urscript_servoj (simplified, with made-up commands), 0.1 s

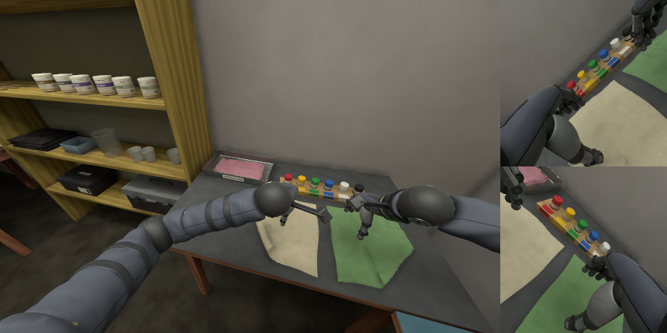R joints 104 74 -107 130 -124 66 -114, 472 -285 105, 1 0 -100, 100 -3 1, 80, tips 15 -1 125, 21 94 125, 4 95 125, -13 95 122, -28 96 107. L joints 60 9 -66 111 23 -93 57, 499 -86 108, 17 -6 -98, -92 36 -18, 80, tips 15 1 125, 21 -94 126, 4 -94 125, -13 -95 122, -27 -93 108. Torso joints 606. Base. Camera 132 6 535, 81 6 -58, 8 -100 0
right: servoj([1.8125, 1.2942, -1.8753, 2.2658, -2.1578, 1.1521, -1.9917])
right: rq_move(42)
right: set_thumb([0.015, -0.001, 0.125])
right: set_index([0.021, 0.094, 0.125])
right: set_middle([0.004, 0.095, 0.125])
right: set_ring([-0.013, 0.095, 0.122])
right: set_little([-0.028, 0.096, 0.107])
left: servoj([1.0508, 0.1620, -1.1480, 1.9320, 0.4059, -1.6238, 0.9913])
left: rq_move(41)
left: set_thumb([0.015, 0.001, 0.125])
left: set_index([0.021, -0.094, 0.126])
left: set_middle([0.004, -0.094, 0.125])
left: set_ring([-0.013, -0.095, 0.122])
left: set_little([-0.027, -0.093, 0.108])
set_torso([0.606])
set_base([0.000, 0.000, 0.0000])

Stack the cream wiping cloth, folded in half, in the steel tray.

right: servoj([1.8126, 1.2948, -1.8751, 2.2654, -2.1563, 1.1518, -1.9932])
right: rq_move(41)
right: set_thumb([0.015, -0.001, 0.124])
left: servoj([1.0513, 0.1611, -1.1478, 1.9312, 0.4067, -1.6246, 0.9912])
left: set_thumb([0.015, 0.001, 0.124])
left: set_little([-0.028, -0.096, 0.107])
set_base([0.000, 0.000, 0.0034])
